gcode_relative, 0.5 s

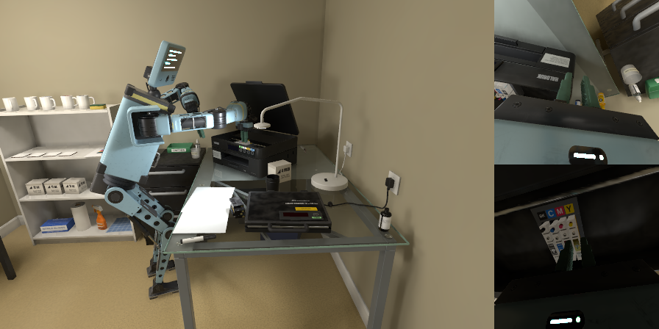R 630 -39 181, -1 0 -100, 38 -93 -1, 16. L 393 128 204, 28 12 -95, -38 93 1, 19. Base. Camera 19 -1606 621, 35 87 -34, 92 -38 -3

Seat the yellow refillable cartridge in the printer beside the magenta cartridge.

T1 G91 G1 X0.0 Y0.1 Z0.9 A0.0 B0.0 C0.0 S0.0
